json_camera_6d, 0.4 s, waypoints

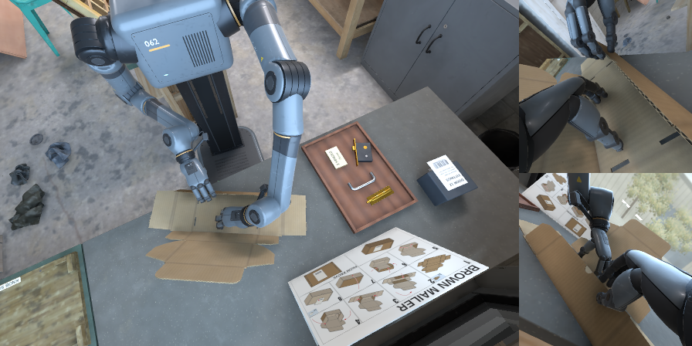R -176 68 867, 25 68 69, 36 59 -72, 19, tips 16 29 123, 25 65 124, 6 66 124, -14 65 121. L -82 167 884, 5 40 92, 100 5 -8, 86, tips 16 5 124, 28 -99 125, 6 -96 124, -17 -100 121. Base. Camera 1690, -7 -38 -92
{"right": {"position": [-0.176, 0.068, 0.867], "rotation": [0.897, -0.430, 0.101, 0.364, 0.590, -0.721], "gripper": 0.019, "thumb": [0.016, 0.029, 0.123], "index": [0.025, 0.065, 0.124], "middle": [0.006, 0.066, 0.124], "ring": [-0.014, 0.065, 0.121]}, "left": {"position": [-0.082, 0.167, 0.884], "rotation": [0.076, -0.917, 0.391, 0.996, 0.050, -0.077], "gripper": 0.086, "thumb": [0.016, 0.005, 0.124], "index": [0.028, -0.099, 0.125], "middle": [0.006, -0.096, 0.124], "ring": [-0.017, -0.100, 0.121]}, "base": [0.000, 0.000, 0.000]}

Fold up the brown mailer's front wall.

{"right": {"position": [-0.171, 0.008, 0.890], "rotation": [0.897, -0.430, 0.102, 0.363, 0.584, -0.726], "gripper": 0.021, "thumb": [0.016, 0.028, 0.123], "index": [0.025, 0.066, 0.124], "middle": [0.006, 0.065, 0.124], "ring": [-0.014, 0.066, 0.121]}, "left": {"position": [-0.080, 0.168, 0.897], "rotation": [0.081, -0.922, 0.380, 0.995, 0.056, -0.077], "gripper": 0.088, "thumb": [0.017, 0.005, 0.124], "index": [0.028, -0.098, 0.126], "middle": [0.006, -0.098, 0.124], "ring": [-0.018, -0.100, 0.121]}, "base": [0.000, 0.000, 0.000]}
